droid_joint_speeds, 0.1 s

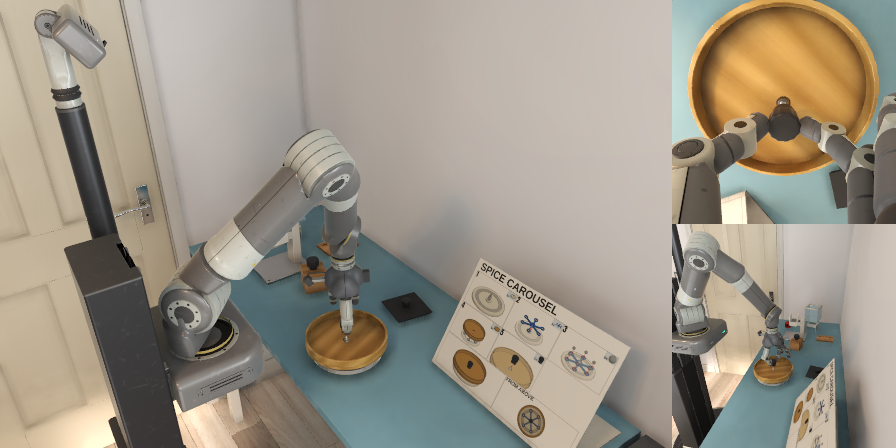R joints 40 41 58 130 135 -47 -169, 453 72 101, 0 0 -100, 48 88 0, 27, tips 0 -26 176, 30 101 174, 0 24 178, -30 96 176. Torso joints 847. Camera -187 -1024 1073, 44 76 -47, 85 -52 -5

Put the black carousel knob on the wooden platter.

[0.01, 0.16, 0.01, 0.01, -0.23, -0.05, 0.20, 0.92, 0.000, 0.000, 0.000, 0.000, 0.000, 0.000, 0.000, 0.000, 0.000, 0.000, 0.000, 0.000, 0.000]
